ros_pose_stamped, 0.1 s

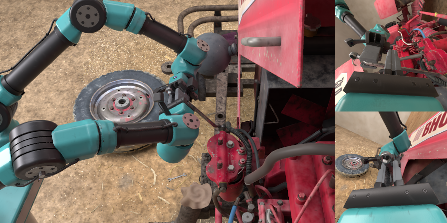R 644 252 1083, -11 99 -2, 81 10 58, 12. L 652 264 1029, 7 -100 -1, 55 4 -84, 0. Camera 836 -598 1972, -18 65 -74, 98 17 -9
right_pose: {position: {x: 0.6443, y: 0.2524, z: 1.0831}, orientation: {x: -0.290, y: -0.652, z: -0.605, w: 0.353}}
right_gripper: {position: 0.0122}
left_pose: {position: {x: 0.6517, y: 0.2638, z: 1.0291}, orientation: {x: 0.180, y: 0.687, z: -0.668, w: 0.224}}
left_gripper: {position: 0.0000}

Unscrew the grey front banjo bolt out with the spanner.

right_pose: {position: {x: 0.6667, y: 0.2508, z: 1.0979}, orientation: {x: -0.325, y: -0.631, z: -0.594, w: 0.379}}
right_gripper: {position: 0.0002}
left_pose: {position: {x: 0.6719, y: 0.2628, z: 1.0451}, orientation: {x: 0.143, y: 0.693, z: -0.676, w: 0.207}}
